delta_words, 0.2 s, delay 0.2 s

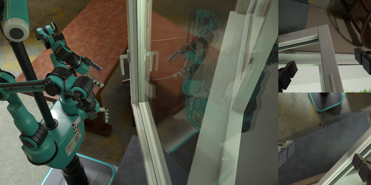R -210 954 679, 0 100 0, 82 0 57, 116. L -211 1003 1043, 64 76 11, -17 0 99, 116. Camera 2343, -1 73 68, 100 1 0

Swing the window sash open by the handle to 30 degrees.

done
